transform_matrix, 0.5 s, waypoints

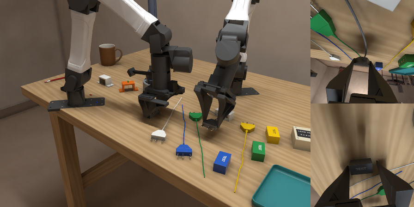R 184 -42 18, 3 5 -100, -74 67 2, 75. L 338 110 46, 40 -44 -80, 74 67 0, 41. Camera 975 -158 444, -88 14 -45, 16 99 0
right matrix: -0.669 -0.743 0.026 0.184 -0.742 0.669 0.052 -0.042 -0.057 0.015 -0.998 0.018; gripper: 0.075
left matrix: -0.542 0.738 0.402 0.338 0.594 0.674 -0.438 0.110 -0.595 0.002 -0.804 0.046; gripper: 0.041

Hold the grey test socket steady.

right matrix: -0.533 -0.749 0.393 0.164 -0.587 0.662 0.467 -0.054 -0.609 0.019 -0.793 0.028
left matrix: -0.124 0.989 0.084 0.314 0.802 0.149 -0.578 0.072 -0.584 -0.004 -0.811 0.058; gripper: 0.031
